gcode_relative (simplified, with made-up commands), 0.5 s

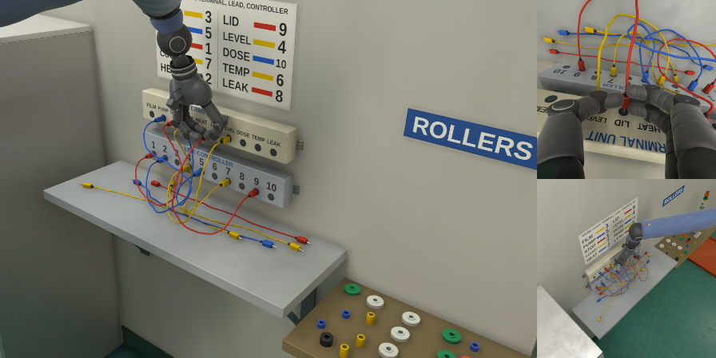R 947 -150 215, 31 -1 -95, -24 97 -8, 4, tips 0 -16 159, 15 9 160, -15 13 160. Base. Camera 162 -1105 697, 66 61 -43, 70 -72 5

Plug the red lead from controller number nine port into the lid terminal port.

G91 G1 X10.8 Y1.5 Z-2.6 A0.0 B0.0 C0.0 S0.0
M100 (thumb) 0.0 2.8 -1.8
M100 (index) 0.0 -2.0 -0.9
M100 (middle) 0.0 -2.4 -0.8
